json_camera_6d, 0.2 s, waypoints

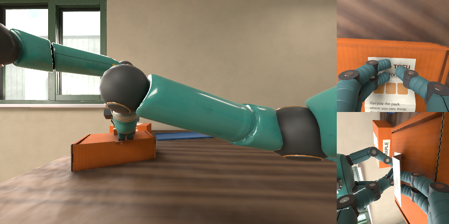R -143 45 378, -34 34 88, 13 94 -31, 15, tips 0 -16 145, 12 16 147, -12 16 146. L -172 70 449, -1 100 2, 93 0 38, 7, tips 0 13 145, 12 -11 146, -12 -12 147. Base. Head 0 0. Camera 159, 0 -100 0
{"right": {"position": [-0.143, 0.045, 0.378], "rotation": [0.932, -0.006, 0.363, 0.129, 0.941, -0.314], "gripper": 0.015, "thumb": [0.000, -0.016, 0.145], "index": [0.012, 0.016, 0.147], "middle": [-0.012, 0.016, 0.146]}, "left": {"position": [-0.172, 0.070, 0.449], "rotation": [-0.376, -0.026, 0.926, 0.927, 0.003, 0.376], "gripper": 0.007, "thumb": [0.000, 0.013, 0.145], "index": [0.012, -0.011, 0.146], "middle": [-0.012, -0.012, 0.147]}, "base": [0.000, 0.000, 0.000], "head": [0.002, -0.001]}

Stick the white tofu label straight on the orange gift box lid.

{"right": {"position": [-0.143, 0.043, 0.378], "rotation": [0.926, -0.007, 0.377, 0.133, 0.942, -0.308], "gripper": 0.016, "thumb": [0.000, -0.015, 0.145], "index": [0.012, 0.015, 0.146], "middle": [-0.012, 0.018, 0.146]}, "left": {"position": [-0.172, 0.078, 0.449], "rotation": [-0.375, -0.020, 0.927, 0.927, 0.008, 0.375], "gripper": 0.013, "thumb": [0.000, 0.016, 0.147], "index": [0.012, -0.014, 0.147], "middle": [-0.012, -0.012, 0.146]}, "base": [0.000, 0.000, 0.000], "head": [0.002, -0.001]}
